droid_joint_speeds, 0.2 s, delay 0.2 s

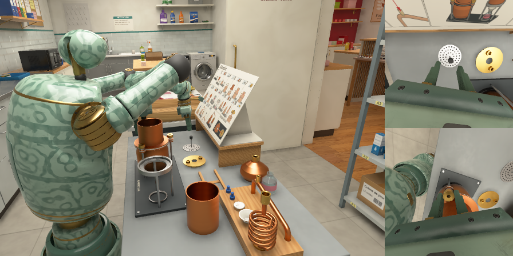R joints 129 -3 -102 110 135 -82 29, 335 73 173, -1 1 -100, 98 18 0, 26. L joints 110 23 -102 80 120 -87 48, 608 97 120, 12 -8 -99, -57 -82 0, 40. Torso joints 223. Base. Camera -22 -925 582, 50 79 -36, 84 -54 -3

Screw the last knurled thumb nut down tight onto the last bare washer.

[0.35, -0.12, -0.25, 0.01, 0.21, 0.40, 1.27, 0.89, 0.00, -0.01, 0.00, -0.01, 0.00, 0.00, 0.00, 0.64, 0.000, 0.000, 0.000, 0.00]
